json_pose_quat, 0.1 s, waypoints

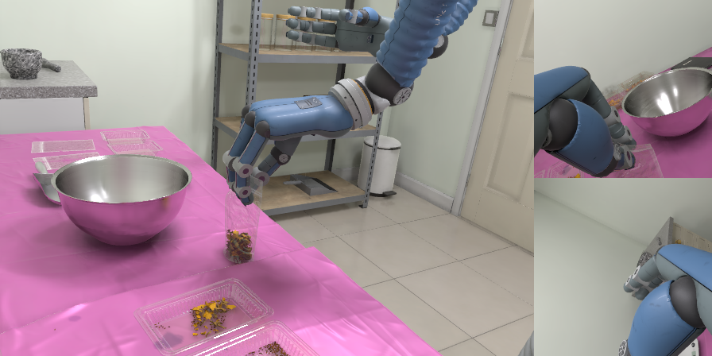R 751 -324 437, 60 79 10, 80 -60 -7, 154, tips 26 -17 196, 37 167 199, 7 168 200, -22 168 194. L 773 131 149, 39 10 -92, -71 -60 -37, 0, tips 26 -61 200, 38 -83 200, 7 -79 199, -22 -81 194. Camera 527 892 466, 24 -90 -36, -96 -28 8
{"right": {"position": [0.751, -0.324, 0.437], "rotation": [0.355, -0.610, -0.274, -0.653], "gripper": 0.154, "thumb": [0.026, -0.017, 0.196], "index": [0.037, 0.167, 0.199], "middle": [0.007, 0.168, 0.200], "ring": [-0.022, 0.168, 0.194]}, "left": {"position": [0.773, 0.131, 0.149], "rotation": [0.133, -0.880, 0.428, -0.156], "gripper": 0.000, "thumb": [0.026, -0.061, 0.200], "index": [0.038, -0.083, 0.200], "middle": [0.007, -0.079, 0.199], "ring": [-0.022, -0.081, 0.194]}}

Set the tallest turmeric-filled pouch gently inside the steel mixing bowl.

{"right": {"rotation": [0.354, -0.610, -0.275, -0.653]}, "left": {"position": [0.773, 0.132, 0.179], "rotation": [0.132, -0.880, 0.428, -0.156], "thumb": [0.027, -0.077, 0.195], "index": [0.037, -0.076, 0.198], "middle": [0.007, -0.077, 0.198], "ring": [-0.022, -0.082, 0.194]}}
